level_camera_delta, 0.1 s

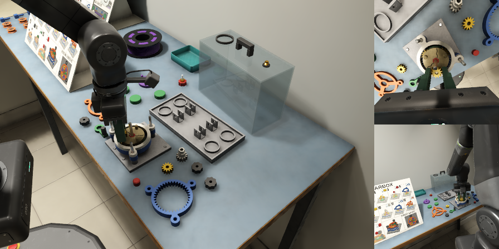R -162 505 522, -1 100 0, 17 0 -98, 25. Base. Camera 567, -1 68 73, 100 1 0

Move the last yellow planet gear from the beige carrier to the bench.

R500485500500500500475 B500500500
